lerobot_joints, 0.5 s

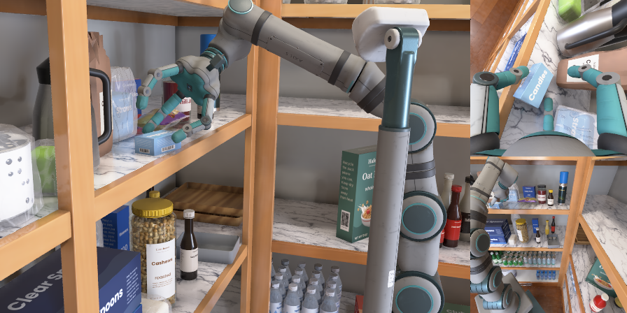R joints -45 3 -4 67 45 85 5, 289 488 499, -24 76 -60, 72 56 41, 87, tips 0 -54 179, 46 26 179, -46 26 179. Camera -674 841 667, 85 -47 -23, -48 -88 2
{"j1.pos": -45.5, "j2.pos": 2.7, "j3.pos": -3.9, "j4.pos": 66.8, "j5.pos": 45.1, "j6.pos": 84.9, "j7.pos": 5.0, "grip.pos": 47, "thumb_x.pos": 0.0, "thumb_y.pos": -54.1, "thumb_z.pos": 178.9, "index_x.pos": 45.8, "index_y.pos": 26.0, "index_z.pos": 178.6, "middle_x.pos": -45.8, "middle_y.pos": 26.0, "middle_z.pos": 178.6}

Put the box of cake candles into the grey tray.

{"j1.pos": -46.0, "j2.pos": 1.0, "j3.pos": -2.5, "j4.pos": 70.4, "j5.pos": 45.8, "j6.pos": 82.5, "j7.pos": 2.9, "grip.pos": 49, "thumb_x.pos": 0.0, "thumb_y.pos": -55.7, "thumb_z.pos": 179.3, "index_x.pos": 48.2, "index_y.pos": 27.1, "index_z.pos": 179.0, "middle_x.pos": -48.2, "middle_y.pos": 27.1, "middle_z.pos": 179.0}
